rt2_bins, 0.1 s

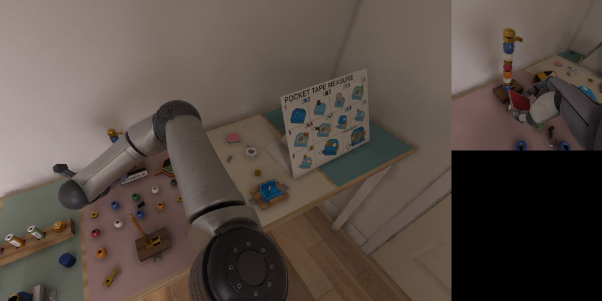R 497 -429 94, 50 -31 -81, -53 -85 0, 18, tips 13 19 104, 13 61 105, 5 38 53, -8 36 47. Base. Head -79 46. Camera 67 -81 655, 14 -68 -72, -98 -20 0

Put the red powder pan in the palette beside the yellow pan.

0 117 120 127 127 127 114 247 128 128 128 128 128 128 128 128 128 128 128 128 128 128 128 128 128
